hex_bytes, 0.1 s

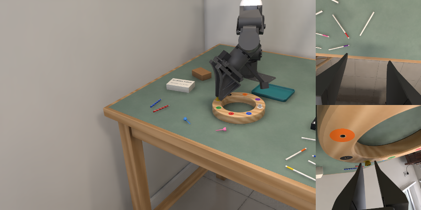R 155 495 933, -70 68 -20, 23 -5 -97, 23. L 460 408 495, -4 100 -1, 66 2 -75, 75. Camera 535, -4 48 88, 100 9 0

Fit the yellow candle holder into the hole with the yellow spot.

7D48077D9800800800B0C800800800800800800000
